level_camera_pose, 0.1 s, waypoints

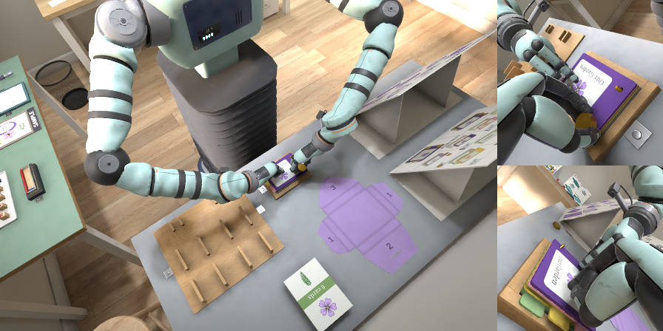R 17 787 412, 37 91 21, 79 -42 45, 0, tips 18 37 68, 14 43 105, 5 37 63. L 97 781 438, 2 100 1, 90 -2 44, 16, tips 14 -24 104, 20 -52 105, 5 -55 106. Base. Camera 819, -8 86 50, 100 9 0
R504697353537591521579458545000t500500500i500500500m500500500 L524695360502600501590498544016t500500500i500500500m500500500 B500500500

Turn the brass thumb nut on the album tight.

Rt500501500i499504501 L525695359500600500598500522001t498494498i499504499m500508497 B501501500
